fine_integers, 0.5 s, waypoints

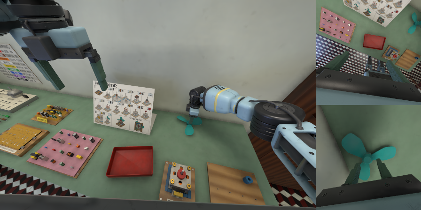R 616 -202 63, -1 -1 -100, -98 21 1, 48. L 377 212 463, 0 0 -100, 0 -100 0, 110. Base. Head 2 42. Camera 144 3 608, 74 3 -67, 3 -100 0
61624,-20224,6271,19739,-24311,16,4793,37667,21173,46346,31401,29,-9,11000,0,0,0,338,7341

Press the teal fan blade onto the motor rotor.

62022,-19881,2855,19736,-24308,14,4793,37692,21188,46331,31400,30,-14,11000,20,2,0,338,7339
